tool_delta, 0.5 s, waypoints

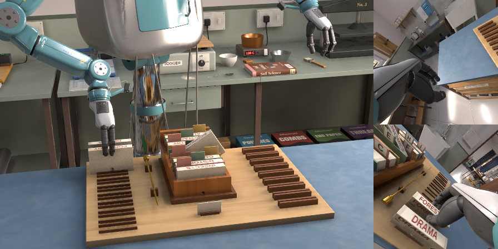R -237 600 1397, 0 100 1, 17 0 -98, 25, tips 15 27 125, 21 67 125, 4 66 125. L 423 409 1728, 0 100 0, -63 0 78, 29, tips 15 -25 124, 21 -69 125, 4 -69 125. Base. Camera 690, -1 36 93, 100 3 0

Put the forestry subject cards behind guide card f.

R500500500500500500491t500504499i500494500m500496500 L500500500t500500500i500500500m500500500 B500500500
